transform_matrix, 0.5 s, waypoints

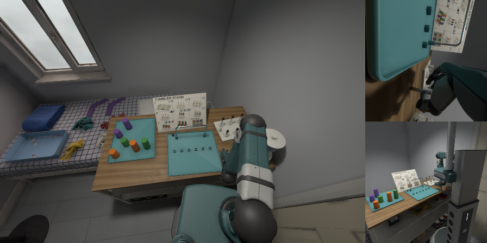R 466 -71 41, 54 -59 -60, 79 60 11, 12, tips 17 28 106, 18 66 107, 6 43 74. Base. Camera 13 188 959, 60 12 -79, 20 -98 0
matrix: -0.297 0.790 0.536 0.466 0.538 0.602 -0.590 -0.071 -0.789 0.113 -0.604 0.041; gripper: 0.012; thumb: 0.017 0.028 0.106; index: 0.018 0.066 0.107; middle: 0.006 0.043 0.074
base: 0.000 0.000 0.000

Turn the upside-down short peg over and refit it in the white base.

matrix: -0.296 0.790 0.537 0.465 0.537 0.603 -0.591 -0.070 -0.790 0.114 -0.602 0.042; gripper: 0.036; thumb: 0.018 0.009 0.123; index: 0.019 0.089 0.126; middle: 0.005 0.056 0.108
